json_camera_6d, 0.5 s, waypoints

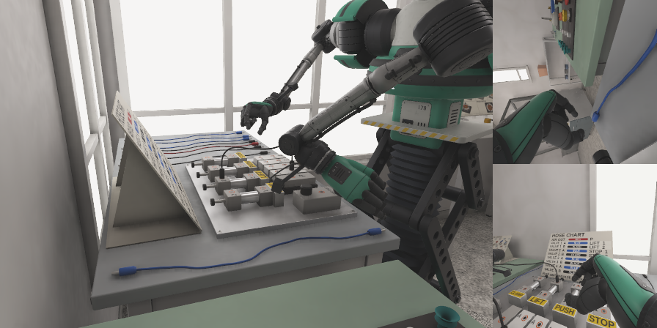R 24 -110 1024, -7 82 -57, -84 -36 -40, 14, tips 15 26 124, 15 67 126, 6 44 75, -10 40 66, -21 39 60. L 268 97 696, 74 55 40, -28 -29 91, 14, tips 15 -26 124, 15 -68 126, 7 -44 74, -10 -40 66, -21 -39 60. Base. Camera 365, 0 -95 -31
{"right": {"position": [0.024, -0.110, 1.024], "rotation": [0.532, -0.455, -0.714, -0.844, -0.357, -0.400], "gripper": 0.014, "thumb": [0.015, 0.026, 0.124], "index": [0.015, 0.067, 0.126], "middle": [0.006, 0.044, 0.075], "ring": [-0.010, 0.040, 0.066], "little": [-0.021, 0.039, 0.060]}, "left": {"position": [0.268, 0.097, 0.696], "rotation": [-0.616, 0.785, 0.066, -0.277, -0.295, 0.914], "gripper": 0.014, "thumb": [0.015, -0.026, 0.124], "index": [0.015, -0.068, 0.126], "middle": [0.007, -0.044, 0.074], "ring": [-0.010, -0.040, 0.066], "little": [-0.021, -0.039, 0.060]}, "base": [0.000, 0.000, 0.000]}

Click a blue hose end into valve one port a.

{"right": {"position": [0.024, -0.110, 1.024], "rotation": [0.530, -0.456, -0.715, -0.845, -0.356, -0.399], "gripper": 0.015, "thumb": [0.015, 0.026, 0.124], "index": [0.015, 0.067, 0.126], "middle": [0.006, 0.043, 0.075], "ring": [-0.010, 0.040, 0.065], "little": [-0.021, 0.039, 0.059]}, "left": {"position": [0.266, 0.116, 0.701], "rotation": [-0.617, 0.784, 0.068, -0.276, -0.296, 0.914], "gripper": 0.015, "thumb": [0.015, -0.026, 0.124], "index": [0.015, -0.068, 0.126], "middle": [0.007, -0.044, 0.074], "ring": [-0.010, -0.040, 0.065], "little": [-0.021, -0.039, 0.059]}, "base": [0.000, 0.000, 0.000]}
